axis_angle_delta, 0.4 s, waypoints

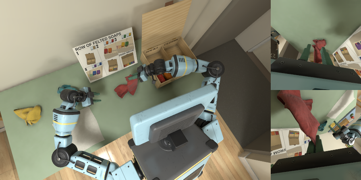R 549 -37 1023, 28 74 -61, -70 59 40, 4. L 542 204 958, -14 -59 -79, 97 -23 0, 36. Base. Camera 268 181 1868, 21 -23 -95, -49 -87 10

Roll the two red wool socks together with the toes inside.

right position: -0.5 -0.8 -0.4; rotation: -0.84 -0.26 0.48 15.6; gripper: 0.5
left position: 0.0 0.0 0.0; rotation: 0.83 -0.43 -0.37 0.1
base: 0.0 0.0 0.0
